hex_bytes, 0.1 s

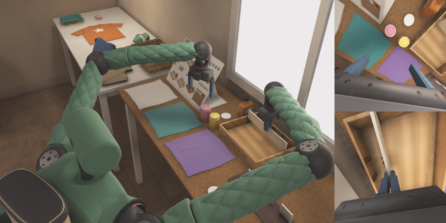R 440 973 1178, 0 100 1, -92 0 -40, 5. L 130 827 1304, 0 100 0, 76 0 -65, 110. Base. Camera 1057, -2 59 81, 100 4 0

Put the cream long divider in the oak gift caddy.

7FF80081E800800800FFF800800800800800800000800800800
